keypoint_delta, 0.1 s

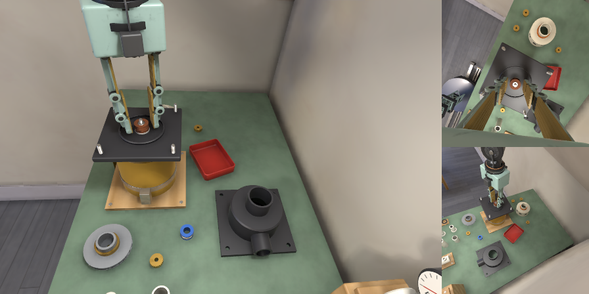R -146 362 444, 0 100 0, 91 0 42, 46. Camera 581, 7 70 71, 100 -9 0

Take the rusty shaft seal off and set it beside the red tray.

R500503500500501500500501500
